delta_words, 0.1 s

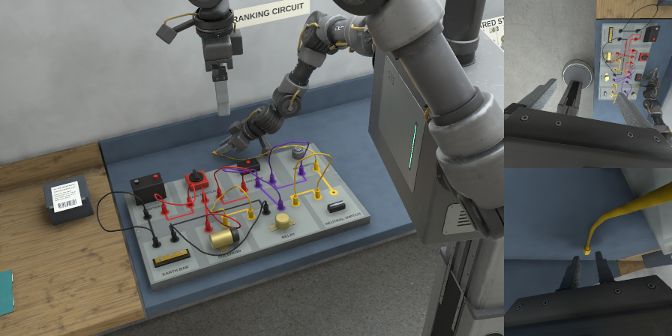R -156 1102 1472, -74 64 20, -26 0 -97, 28. L -86 546 904, 0 100 0, -12 0 99, 110. Base. Camera 1135, -3 63 78, 100 5 0

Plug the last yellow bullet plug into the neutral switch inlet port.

R left 10 down 14 away 2 cw 1 L right 0 B500500500
